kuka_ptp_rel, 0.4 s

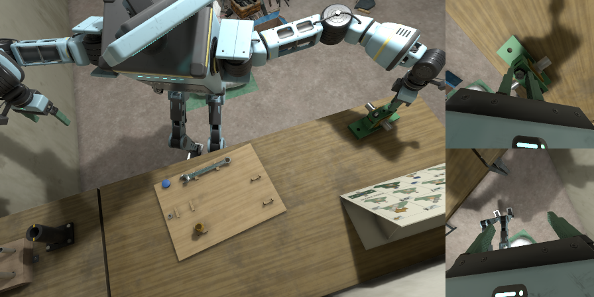R joints 139 77 -80 126 113 -111 54, 353 -355 248, 1 0 -100, 0 -100 0, 110. L joints 106 120 -85 62 99 -87 13, 68 833 110, 0 0 -100, 95 -32 0, 26. Torso joints 383. Base. Camera 705 358 973, -40 -14 -91, -16 98 -8

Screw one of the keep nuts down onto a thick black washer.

R: PTP_REL {A1 0.06, A2 -0.05, A3 0.05, A4 -0.02, A5 0.06, A6 -0.06, A7 0.05}
L: PTP_REL {A1 -2.44, A2 -0.07, A3 0.18, A4 -0.36, A5 2.20, A6 0.91, A7 49.34}
